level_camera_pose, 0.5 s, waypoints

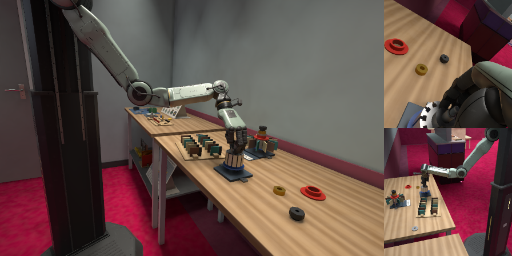R 196 256 723, 7 100 1, 28 -1 -96, 25, tips 19 32 149, 30 77 150, 8 75 150, -14 52 67. Base. Camera 372, 1 24 97, 100 -6 0
R549564431507600501528499404025t500500500i500500500m500500500r500500500 B500500500

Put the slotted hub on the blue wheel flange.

R549565431507600501528499404010t502517495i499491497m500492497
